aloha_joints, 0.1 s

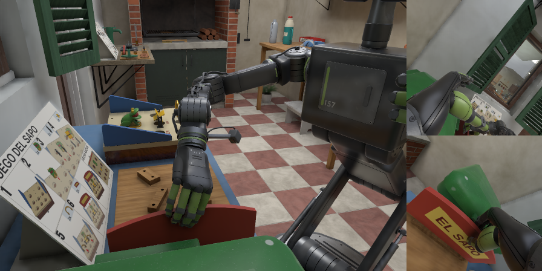R joints 77 22 -75 76 75 -47 -25, 629 1 134, 37 3 -93, 33 93 16, 7, tips 16 32 125, 21 54 125, 4 55 125, -13 55 122, -28 56 109. L joints 44 21 28 108 80 -83 49, 492 267 429, 19 -98 -5, -94 -17 -29, 96, tips 15 12 123, 21 -106 124, 4 -106 125, -13 -107 122, -28 -104 102. Torso joints 303. Base. Camera 869 378 518, -54 -73 -41, -81 59 1
[0.764, 0.366, 0.487, 1.882, 1.391, -1.440, 0.850, 1.00, 0.015, 0.012, 0.123, 0.021, -0.106, 0.124, 0.004, -0.106, 0.125, -0.013, -0.107, 0.122, -0.028, -0.104, 0.102, 1.342, 0.390, -1.305, 1.318, 1.303, -0.814, -0.428, 0.08, 0.016, 0.032, 0.125, 0.021, 0.054, 0.125, 0.004, 0.055, 0.125, -0.013, 0.055, 0.122, -0.028, 0.056, 0.109, 0.303, 0.000, 0.000, 0.000]

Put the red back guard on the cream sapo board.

[0.764, 0.366, 0.487, 1.882, 1.391, -1.440, 0.850, 1.00, 0.015, 0.012, 0.123, 0.021, -0.106, 0.124, 0.004, -0.106, 0.125, -0.013, -0.107, 0.122, -0.028, -0.104, 0.102, 1.342, 0.388, -1.305, 1.314, 1.305, -0.815, -0.431, 0.00, 0.018, 0.060, 0.114, 0.020, 0.043, 0.120, 0.005, 0.047, 0.122, -0.012, 0.050, 0.120, -0.028, 0.054, 0.109, 0.303, 0.000, 0.000, 0.000]
